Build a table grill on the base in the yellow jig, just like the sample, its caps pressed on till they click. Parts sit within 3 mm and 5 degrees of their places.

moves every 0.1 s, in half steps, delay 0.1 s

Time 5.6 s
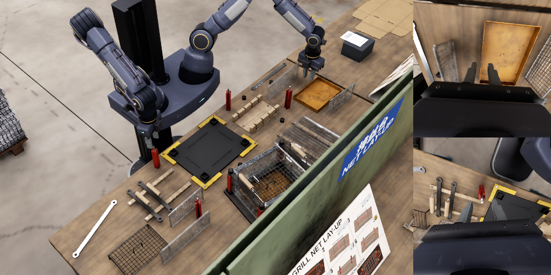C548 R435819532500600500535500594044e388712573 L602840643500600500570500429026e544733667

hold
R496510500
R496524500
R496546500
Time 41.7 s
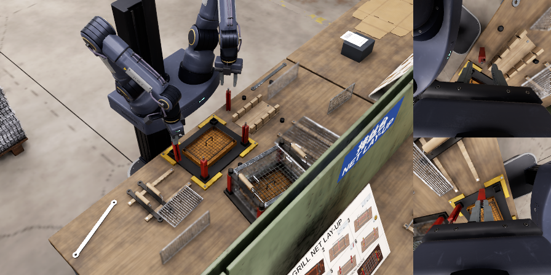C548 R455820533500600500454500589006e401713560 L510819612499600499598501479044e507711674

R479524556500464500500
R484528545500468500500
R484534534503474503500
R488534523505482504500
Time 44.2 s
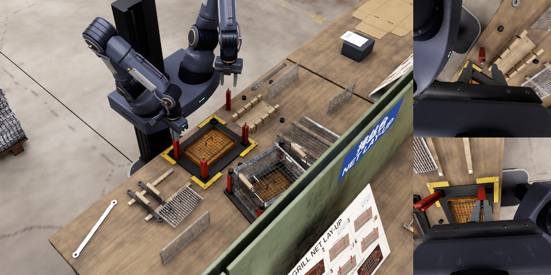C548 R456826542499600501428499569006e402713559 L510819612499600499598501479044e507711674

R497504501502502501538
hold
hold
hold
R497502501502500501500
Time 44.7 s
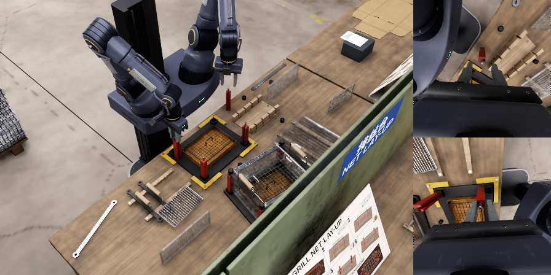C548 R455826542499600501428498570036e403713558 L510819612499600499598501479044e507711674

hold
hold
hold
R498500499
R499498497498502499500
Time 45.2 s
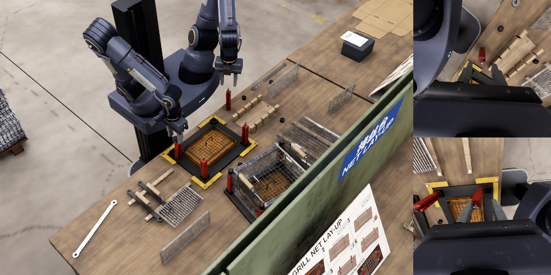C548 R455826542499600502428498569044e403713558 L510819612499600499598501479044e507711674

hold
R498496499498500499500
R498496499498500499500
hold
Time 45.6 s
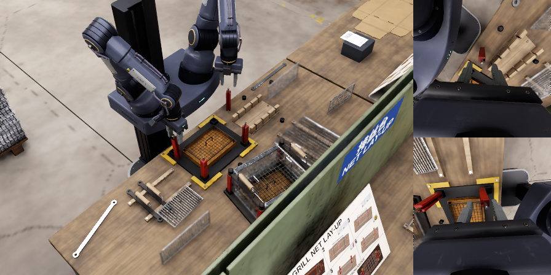C548 R455826541499600501428499570044e402713559 L510819612499600499598501479044e507711674

hold
hold
hold
hold
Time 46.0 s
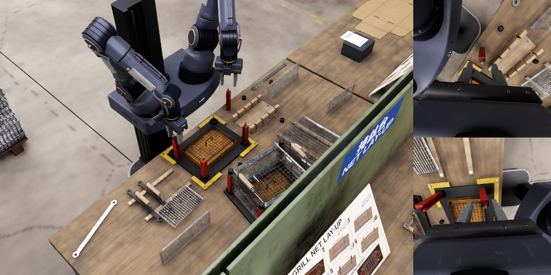C548 R455826541499600500428499570044e402713559 L510819612499600499598501479044e507711674

R498500499
hold
hold
hold
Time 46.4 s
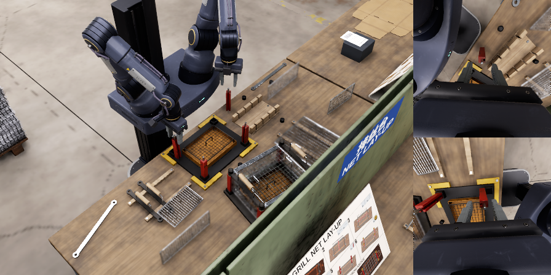C548 R455826541499600500428499570044e402713559 L510819612499600499598501479044e507711674

hold
hold
hold
hold
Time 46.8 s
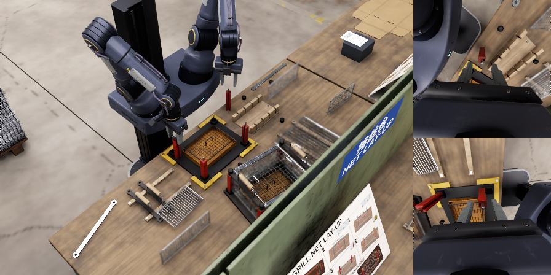C548 R455826541499600500428499570044e402713559 L510819612499600499598501479044e507711674

hold
hold
hold
hold
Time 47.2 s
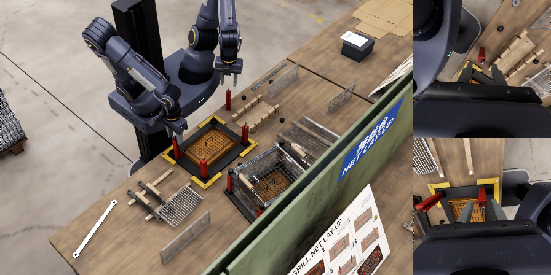C548 R455826541499600500428499570044e402713559 L510819612499600499598501479044e507711674

hold
hold
hold
hold
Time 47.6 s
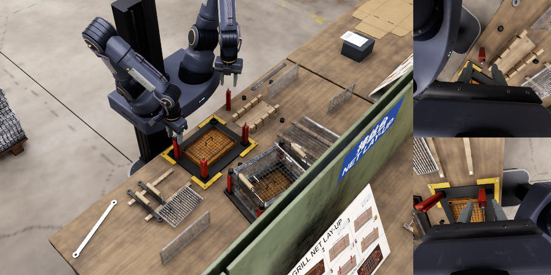C548 R455826541499600500428499570044e402713559 L510819612499600499598501479044e507711674

hold
hold
R498510504
R498524504
R499540502
